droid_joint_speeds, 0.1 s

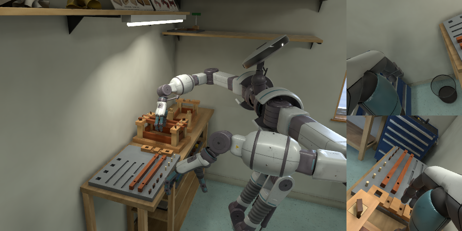R joints 99 72 -92 110 111 -54 -41, 593 -295 181, -4 1 -100, 34 94 0, 57, tips 21 19 153, 30 96 155, 6 97 154. L joints 105 104 -88 131 72 -58 32, 479 496 266, 0 0 -100, -100 0 0, 119, tips 22 14 152, 30 -130 154, 6 -130 154. Torso joints 528. Base. Camera 563 1358 920, -2 -93 -37, -100 2 2

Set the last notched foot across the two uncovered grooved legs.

[-0.23, -0.31, 0.00, -0.14, -0.17, 0.18, 0.15, 0.52, 0.000, 0.000, 0.000, 0.000, 0.000, 0.000, 0.000, 0.000, 0.000, 0.00, 0.00, 0.00, 0.00, 0.00, 0.00, 0.00, 0.00, 0.000, 0.000, 0.000, 0.000, 0.000, 0.000, 0.000, 0.000, 0.000, 0.000, 0.000, 0.000, 0.00]
